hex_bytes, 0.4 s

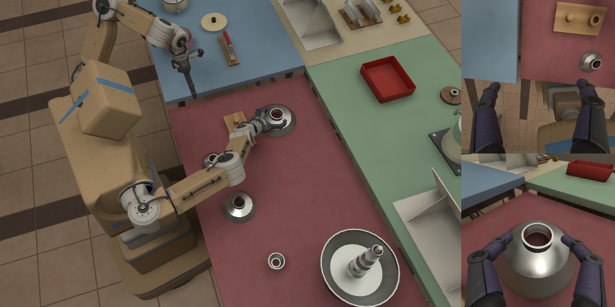R 145 1342 941, 58 44 68, 76 0 -65, 83, tips 0 -52 146, 0 47 146. L -208 1146 969, 2 100 1, 45 0 -89, 126, tips 0 75 146, 0 -74 147. Base. Camera 2153, -3 87 49, 100 3 0

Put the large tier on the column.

7FA80587580080080091280088780080076A800800800800800800800000800800800800800800800800800
